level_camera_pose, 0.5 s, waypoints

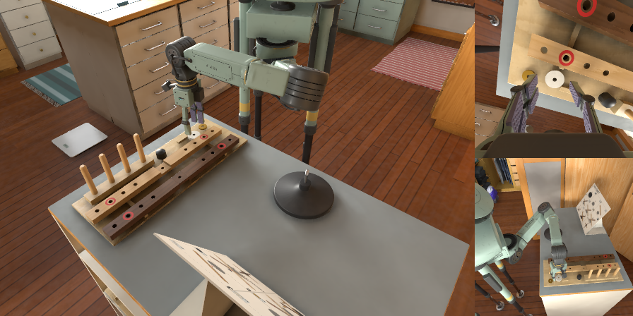R -160 625 858, 0 100 0, -36 0 -93, 58. Base. Camera 685, -2 67 74, 100 2 0
R460656465500600500464500407058 B500500500

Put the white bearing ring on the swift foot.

R460663464500600500464500407058
